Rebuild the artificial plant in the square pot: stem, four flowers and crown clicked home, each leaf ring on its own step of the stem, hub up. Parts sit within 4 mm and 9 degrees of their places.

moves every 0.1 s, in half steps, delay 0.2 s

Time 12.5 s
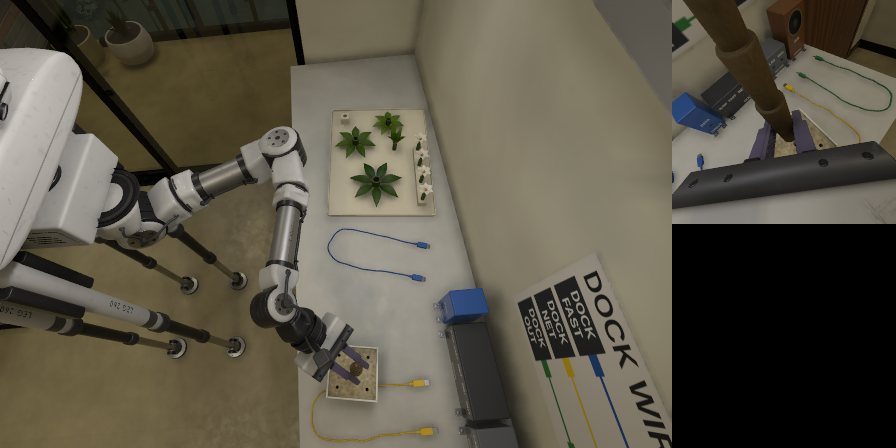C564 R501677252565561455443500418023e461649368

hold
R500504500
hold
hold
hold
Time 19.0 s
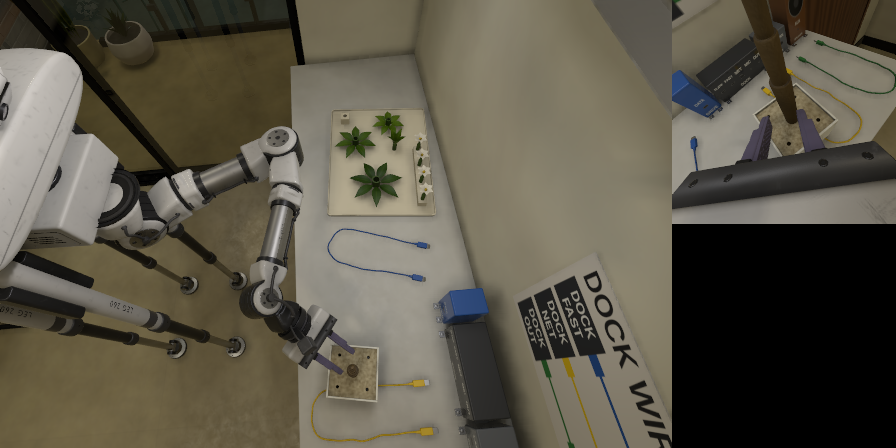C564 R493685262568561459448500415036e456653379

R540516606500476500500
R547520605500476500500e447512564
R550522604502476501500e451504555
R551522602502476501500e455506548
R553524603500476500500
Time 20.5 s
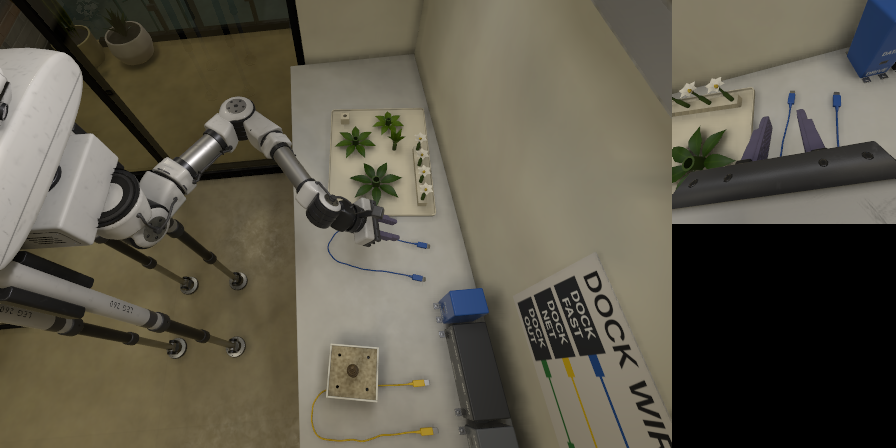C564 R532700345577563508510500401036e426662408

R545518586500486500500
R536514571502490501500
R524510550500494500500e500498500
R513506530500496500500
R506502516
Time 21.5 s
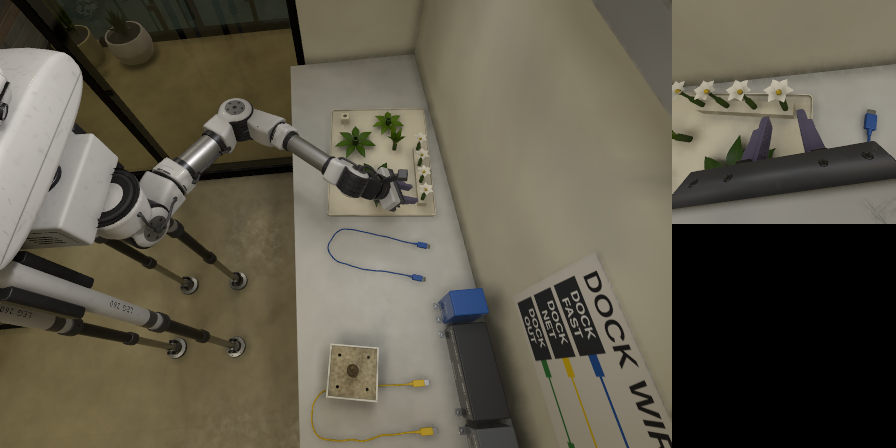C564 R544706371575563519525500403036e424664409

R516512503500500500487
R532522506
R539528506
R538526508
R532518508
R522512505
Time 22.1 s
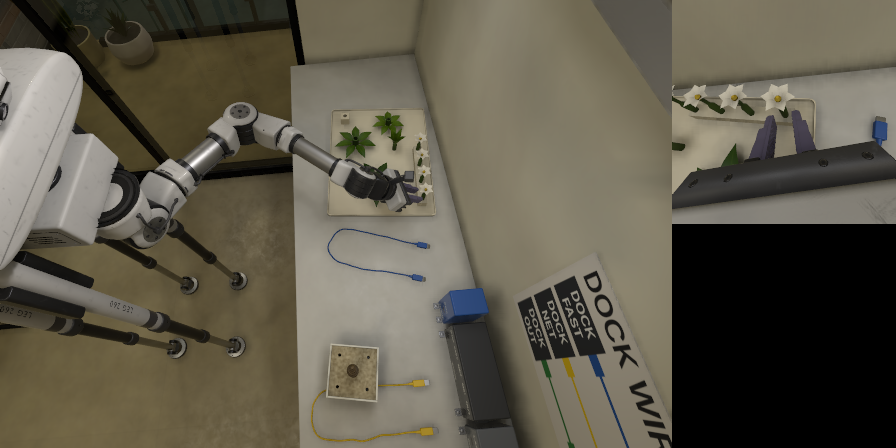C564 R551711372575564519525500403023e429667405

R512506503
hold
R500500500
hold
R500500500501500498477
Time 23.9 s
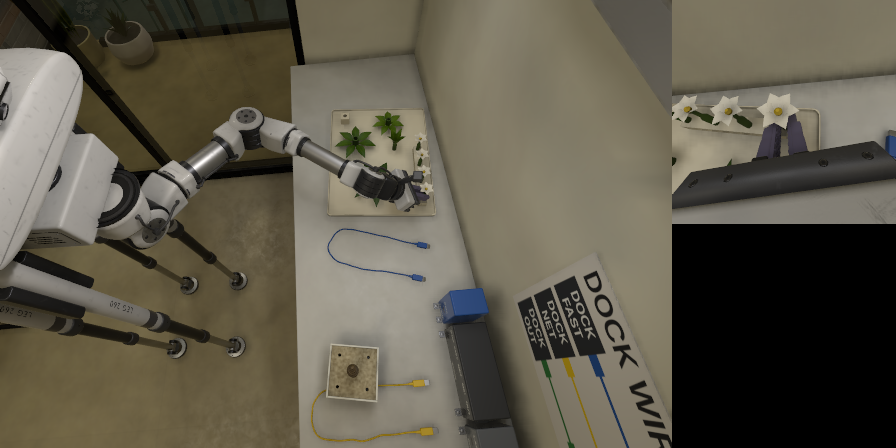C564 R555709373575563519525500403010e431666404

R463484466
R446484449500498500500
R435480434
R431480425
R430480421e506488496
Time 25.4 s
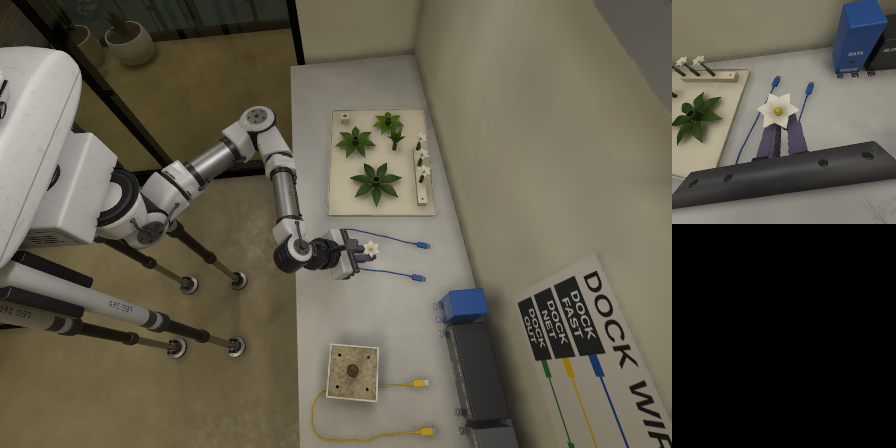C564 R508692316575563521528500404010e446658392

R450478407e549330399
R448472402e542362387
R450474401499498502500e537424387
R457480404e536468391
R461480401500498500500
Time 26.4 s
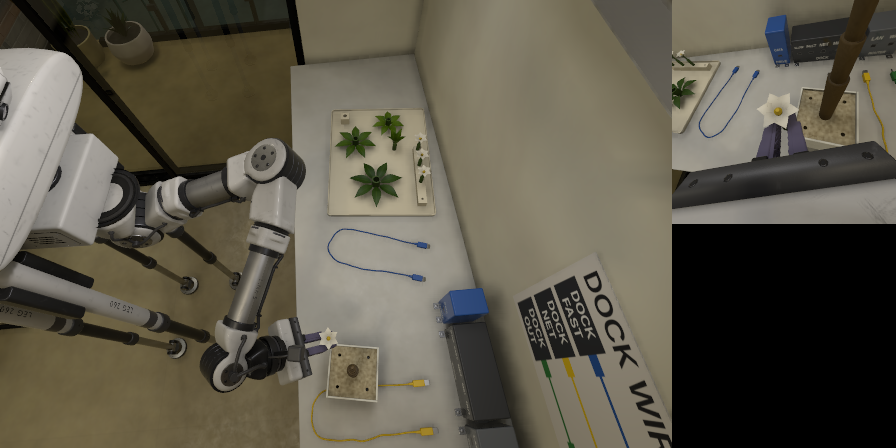C564 R485681263574563523530500405010e464624335

R513488403498498499500
R534496425
R553506451
R571520484500500500500
R579528509
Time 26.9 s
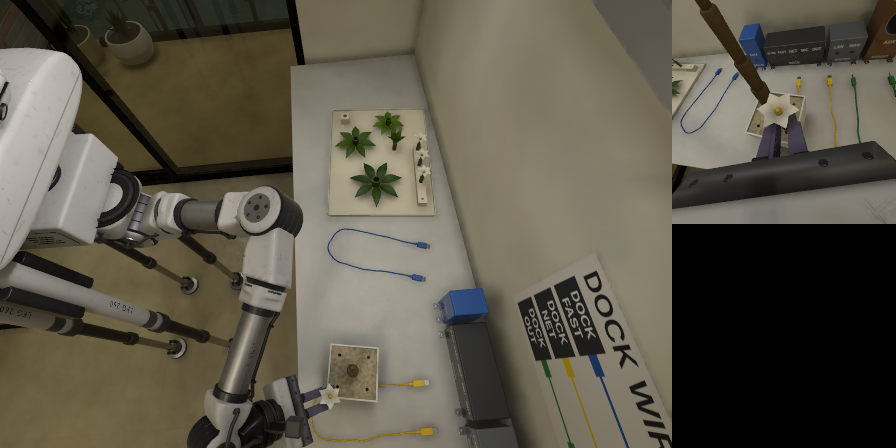C564 R491679241573563525532500405010e464627314

R569530522498500499500
R548528524
R524522515
R510516507
R503510503
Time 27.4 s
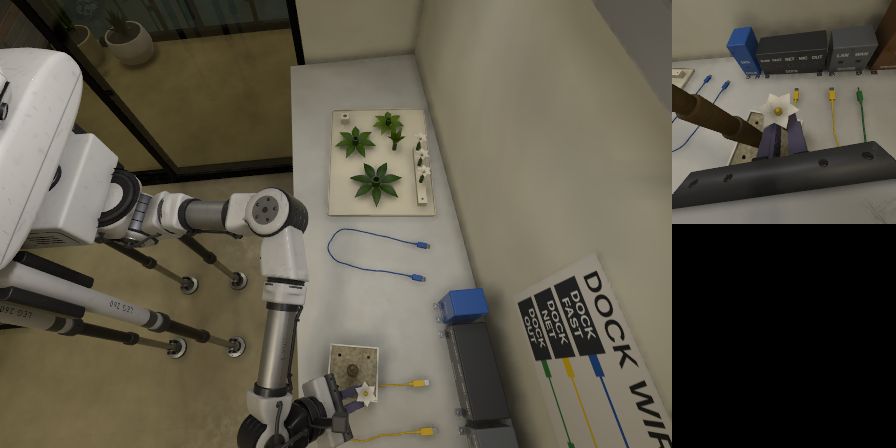C564 R506686244573563525533500405010e466631318

hold
R500502500
hold
hold
hold
R499502502
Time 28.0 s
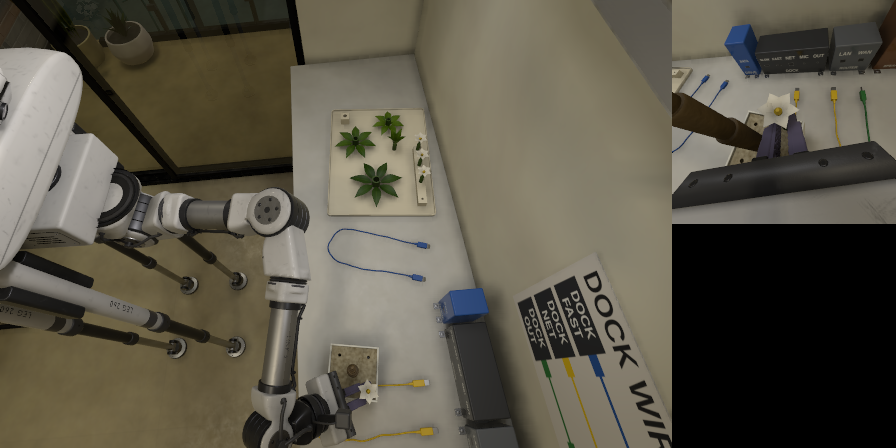C564 R506687244573563525532500405010e466632318

R500506500
R500510500
R500512500
R500512500
R500512500
R500512500
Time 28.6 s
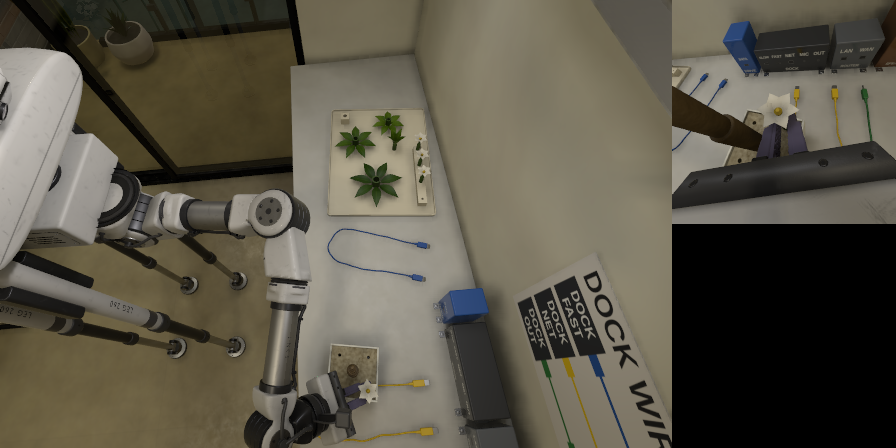C564 R506690245573563525533500405010e466633318

R500512500
R500510500
R500510500
R500512500
R500512500
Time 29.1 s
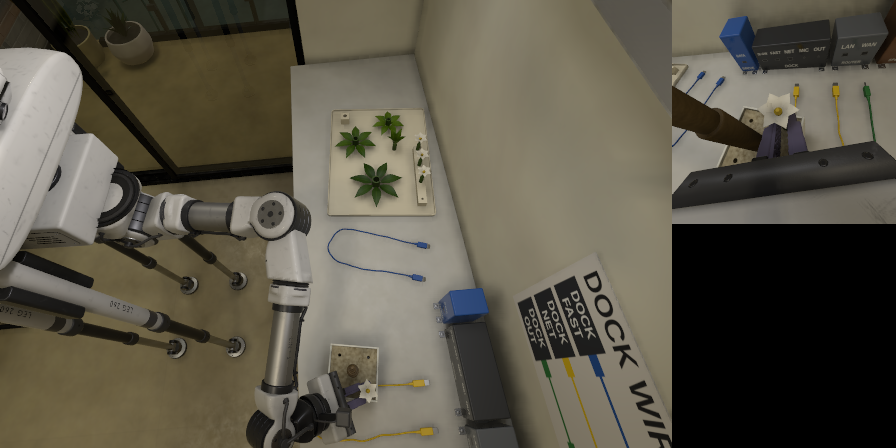C564 R506693245573563525532500405010e467635318

R500512500
R500512500
R500512500
R500512500
R500516500
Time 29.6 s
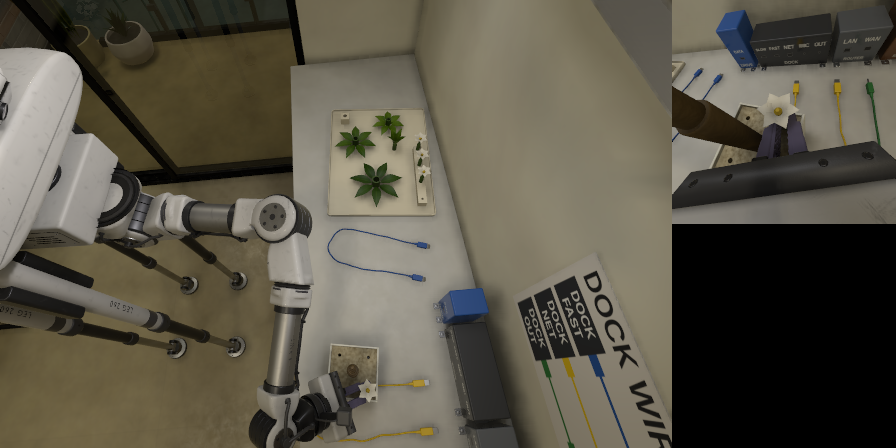C564 R506696245573563525533499405010e467636318

R500520500
R500524500501500503500
R500528500
R503504499500500500500
R501504498500500504500
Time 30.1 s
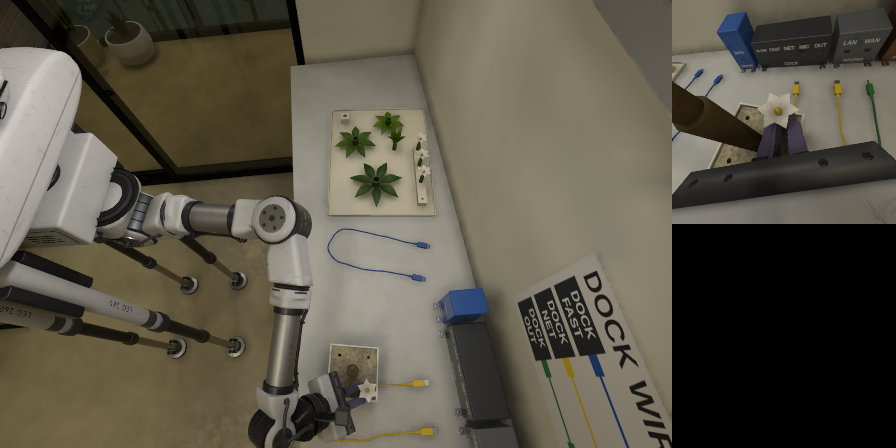C564 R506696245575561525533499406011e467637317

hold
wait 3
R500502500
R498498499
R498494499501500503500
hold
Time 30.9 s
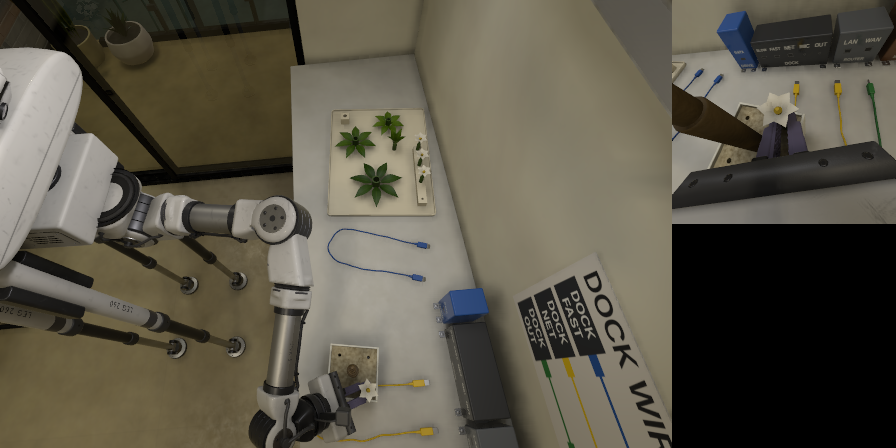C564 R506696245574562525533499406011e467637317

hold
hold
R498496499500500500512
R500500500
hold
hold
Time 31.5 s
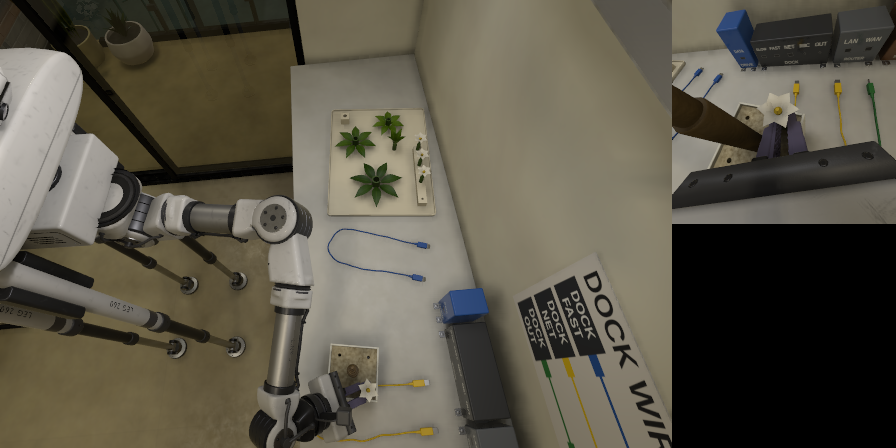C564 R506696245574563525533499406019e467636317

hold
hold
hold
R481492494
R460482486
R441472485
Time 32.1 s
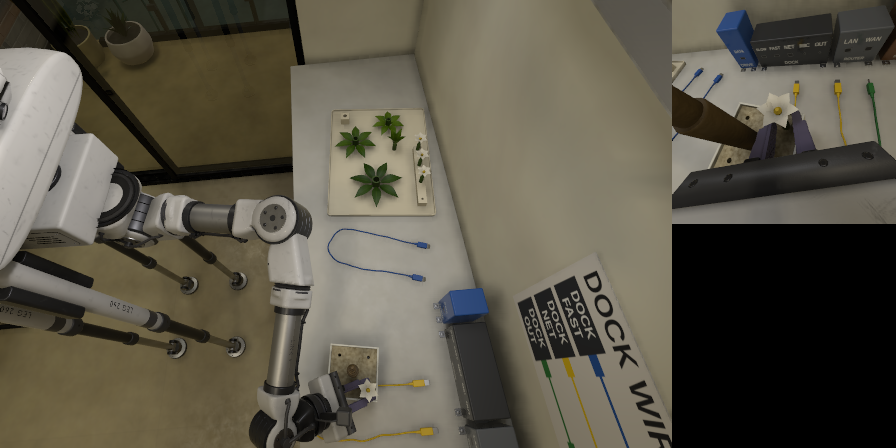C564 R505695244573563526533500406023e467636317

R432468489e488468482
R435470508e485448495
R444476532
R462490564
R484500589501500503500
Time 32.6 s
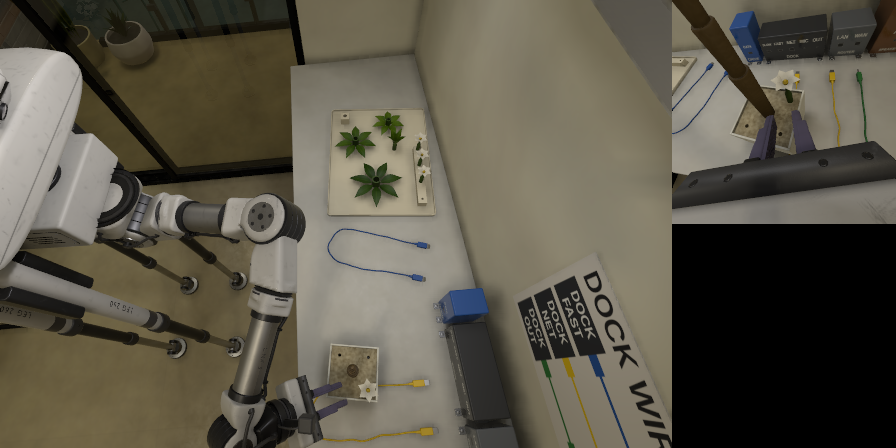C564 R488688245574563525533500405023e464627316

R505506605
R519510609
R526514608e494502611
R533514607e489508613
R539516603
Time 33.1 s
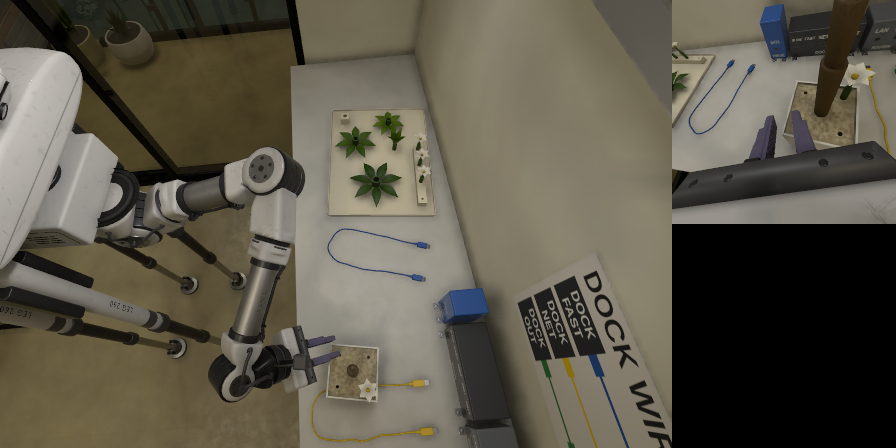C564 R489689272573563525532500405023e464624341

R542516602
R545516601
R545514601e460508598
R547514600e457514597
R550516599e452510588
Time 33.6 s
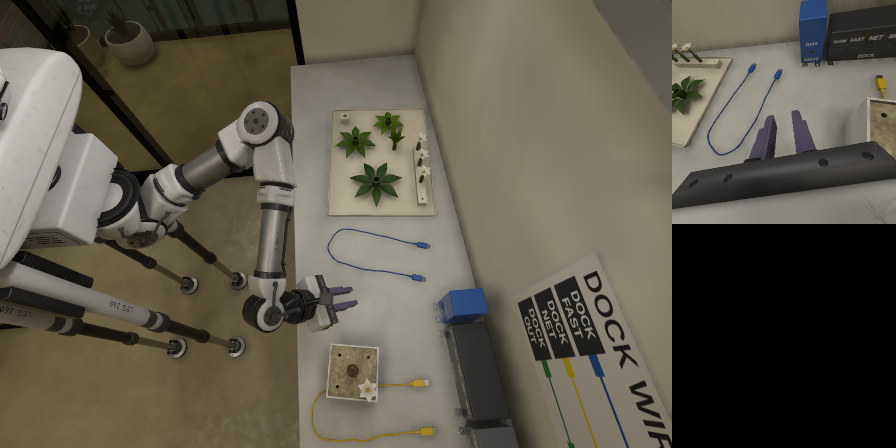C564 R501694299573563525533500405023e455625370

R551516597e450506578
R551516597e449506569
R551514597e448502562
R551514597e449504554
R553514596e455506548
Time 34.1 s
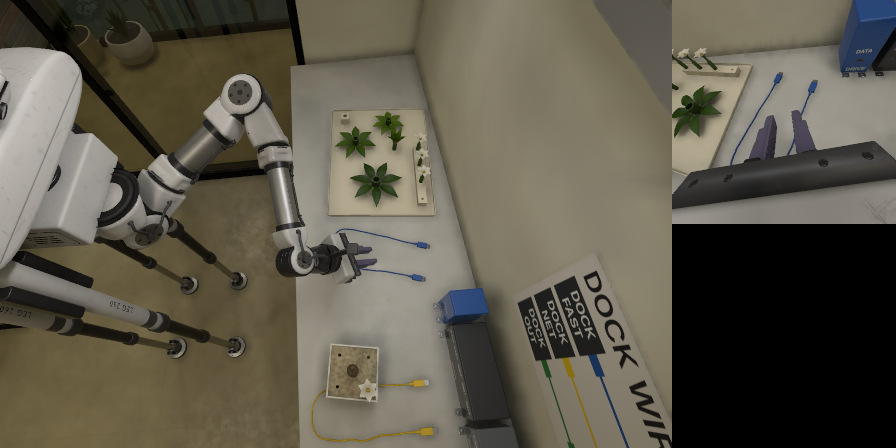C564 R514698326573563526533500406023e442627390

R553514596e460510541
R553514596e462510536
R553514596e466512531
R551514595e471512526
R551514595e477514522
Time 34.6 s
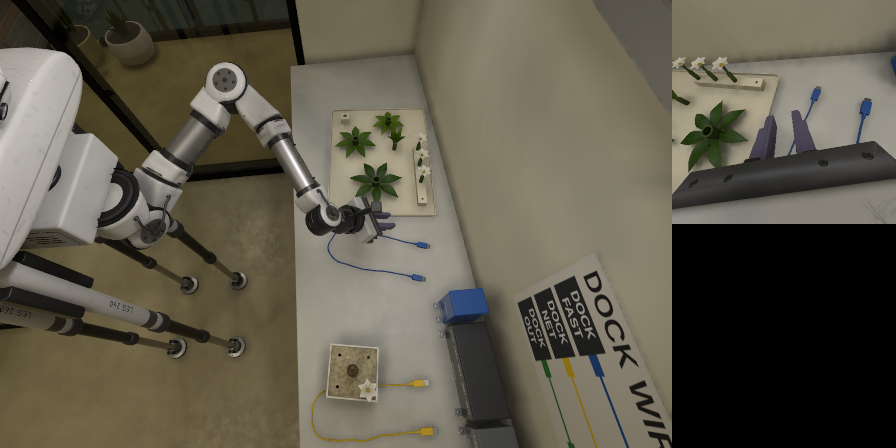C564 R529702352573563526533500406023e431630400

R549516596e481514518
R548514594e487514514
R541510584e491512509
R532508569e492508507
R520506548
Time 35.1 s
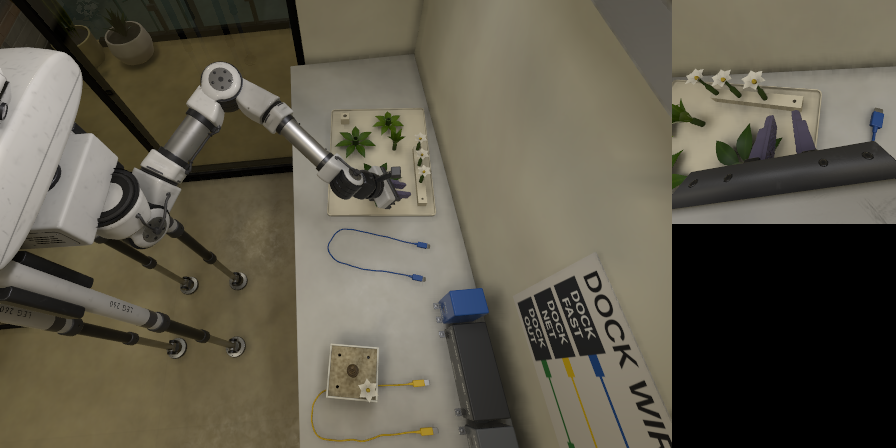C564 R542705377573563526533500406023e427633404

R510504531
R506502516
R503500508
hold
hold
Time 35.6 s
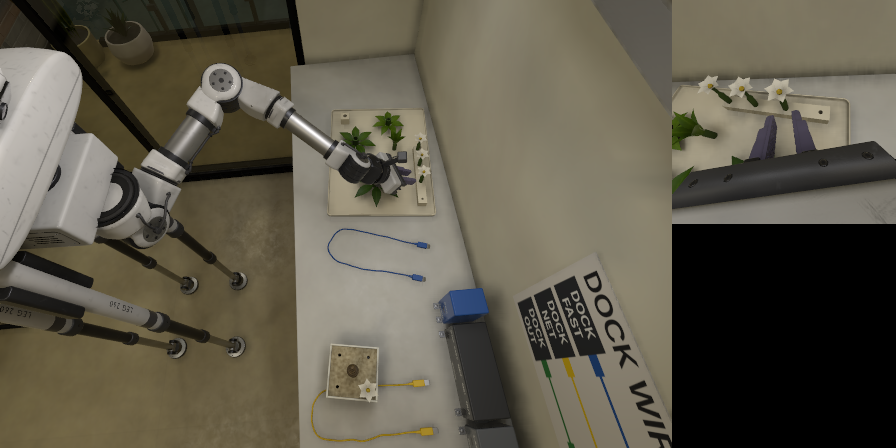C564 R545706385573563525533500405023e426635405

hold
R513508501
R524516504
R530522507
R530520507
R529518509
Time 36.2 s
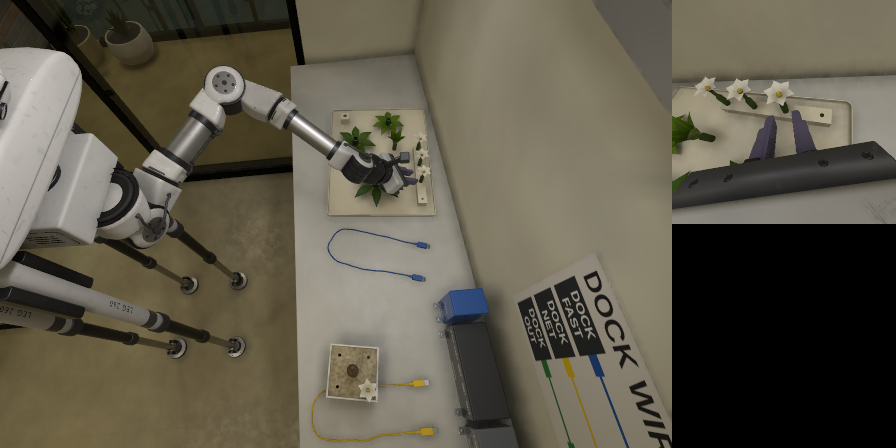C564 R548709386573563526533500406023e429638404

R527518508e521514487
R521516507e516508489
R514508504
R505502502
R502500501
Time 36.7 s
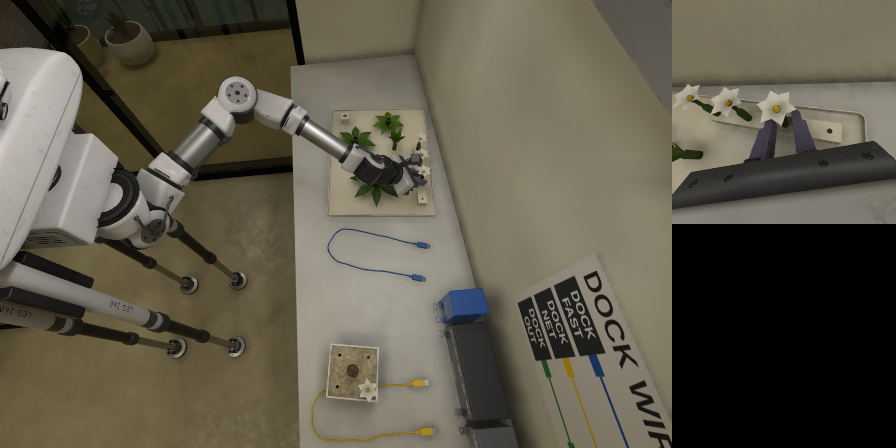C564 R555713388573563525533500406023e434641401

hold
hold
R500500500500500500477
hold
hold
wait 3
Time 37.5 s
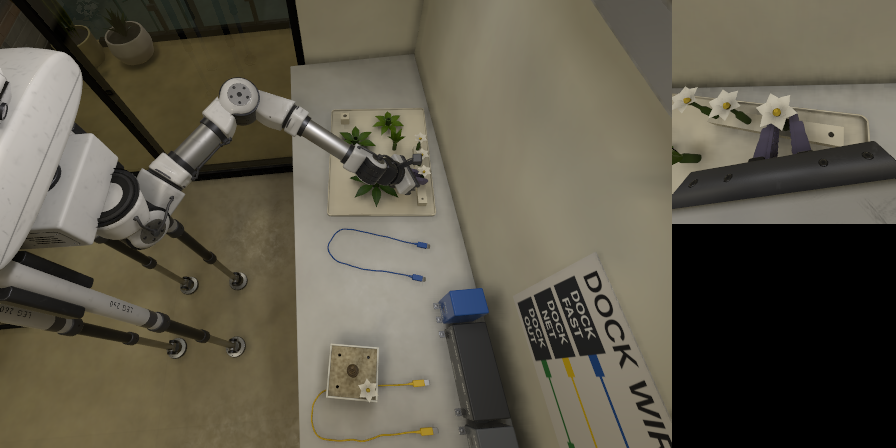C564 R556713388573563526533500406011e434642401

hold
hold
R500478500
R499458497500502500500
R496444485500508500500
R492444470500516500500
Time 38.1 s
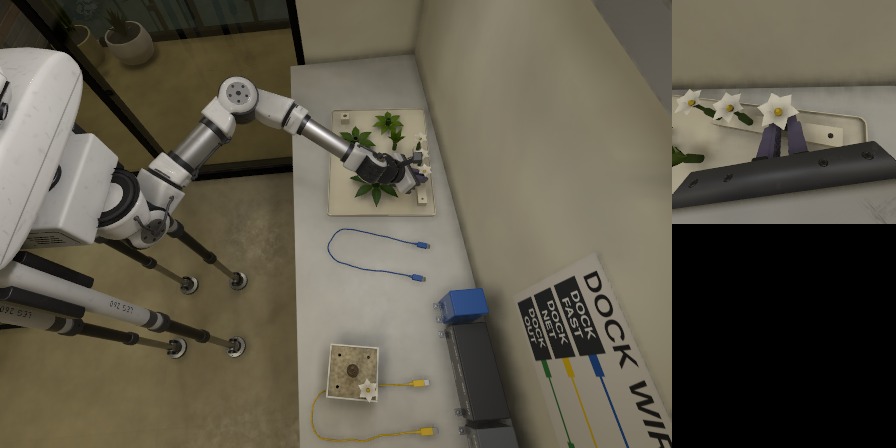C564 R556709388573563525532500405010e433639401

R483448444500524500500e478450501
R472454420500528500500e475466506
R466460404500530500500e475486513
R464468399498530499500e480492511
R464472399498530499500e484504512
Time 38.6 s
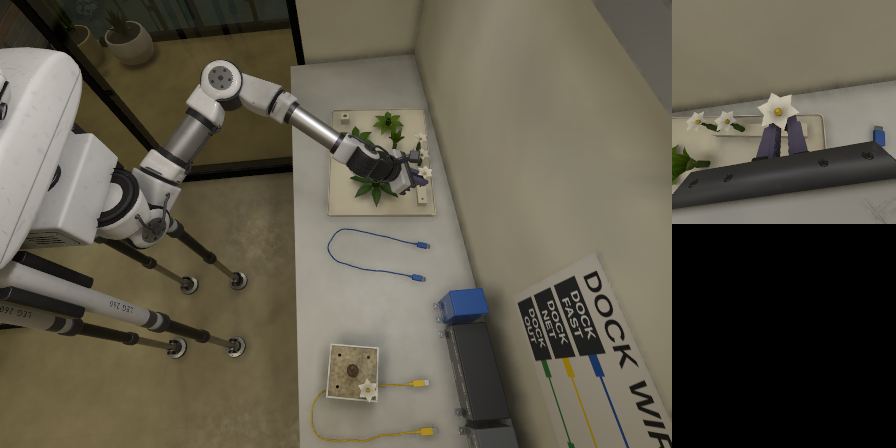C564 R550696371577563509511501401010e427630403

R463474396499530502500e490502507
R463476396499530502500e499492497
R462478393500530500500e503502499
R462480395500530500500e506512501
R461482397500528500500e511504494
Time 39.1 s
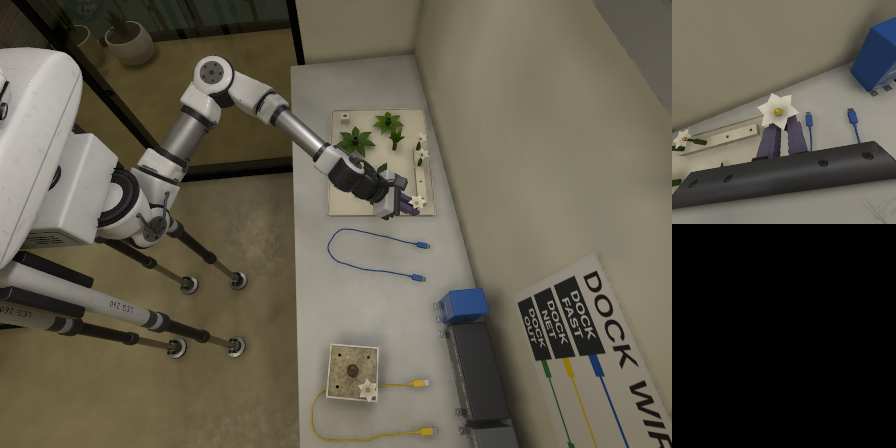C564 R540688343577563487483500401010e425629404

R462482395500528500500e515490487
R462482395497530501500e517484481
R462484395499530502500e522490481
R460486394500530500500e528516486
R460488394500530500500e532520483
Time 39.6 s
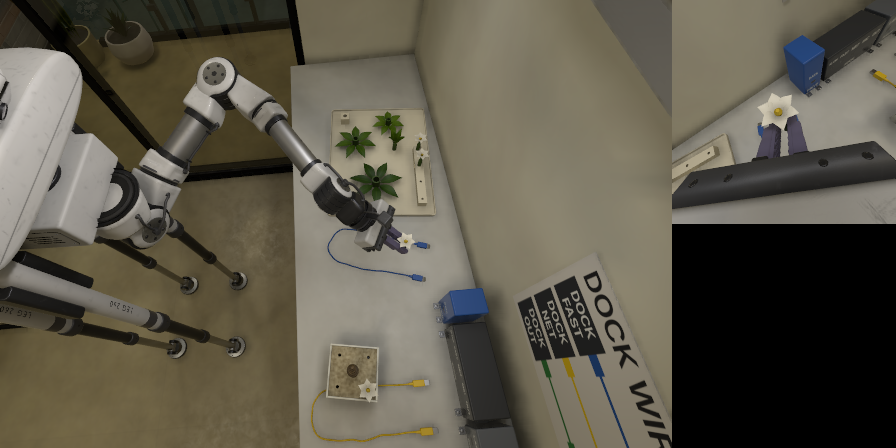C564 R529684315570563467458500409010e429628401

R459490396498530499500e534508474
R457490395500530500500e534494469
R458490393500530500500e539494463
R458494393500530500500e540496459
R459500396500528500500e541498457
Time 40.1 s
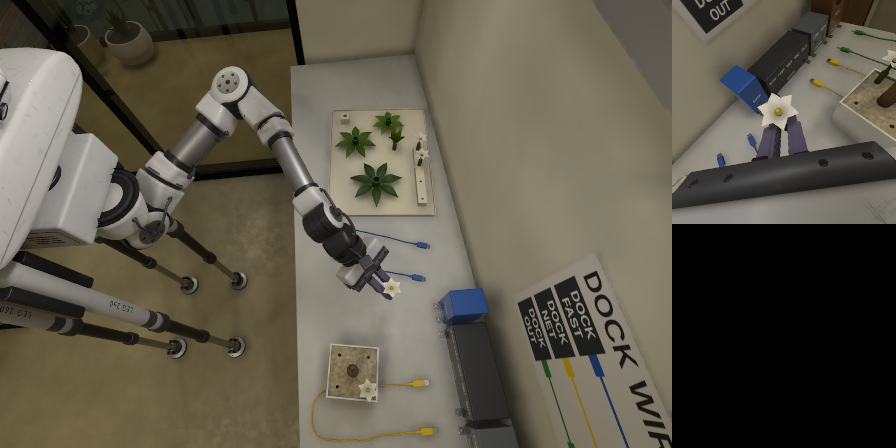C564 R518681286559563449434500425011e439630394

R458508402499526502500e542504455
R461516410499524502500e541514457
R471526432498520499500e532520468
R484530458498512499500
R493524481500506500500
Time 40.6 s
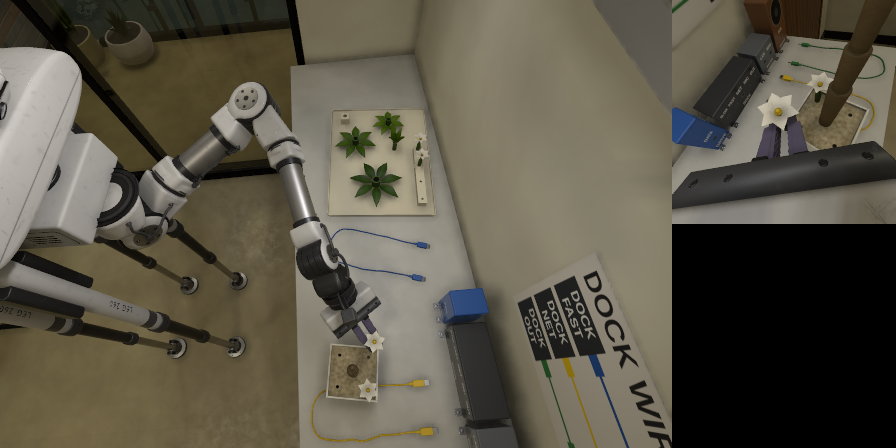C564 R508684262545563437419500442011e450632382

R498516495
hold
R499504502
R499502502
R500502500
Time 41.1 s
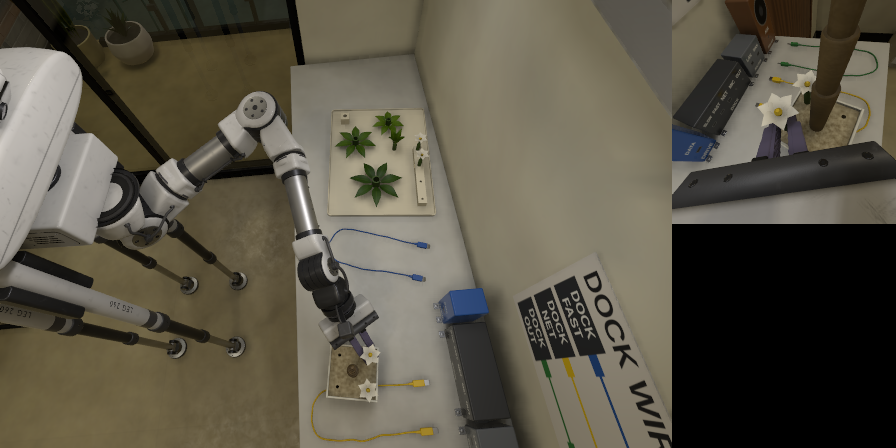C564 R507688259543563436417500444011e452634381

hold
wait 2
R500502500
R500506500
R498510499
R498510499
